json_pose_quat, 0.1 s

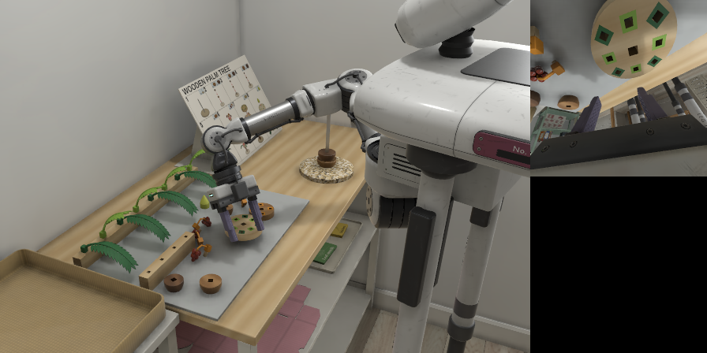R 568 81 74, -51 11 -86, -23 -97 1, 65. Base. Camera -159 865 774, 57 -68 -46, -76 -64 -1
{"arm": {"position": [0.568, 0.081, 0.074], "rotation": [0.027, -0.956, 0.113, 0.268], "gripper": 0.065}, "base": [0.000, 0.000, 0.000]}

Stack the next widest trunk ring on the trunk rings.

{"arm": {"position": [0.558, 0.141, 0.071], "rotation": [0.071, -0.930, 0.248, 0.262]}}
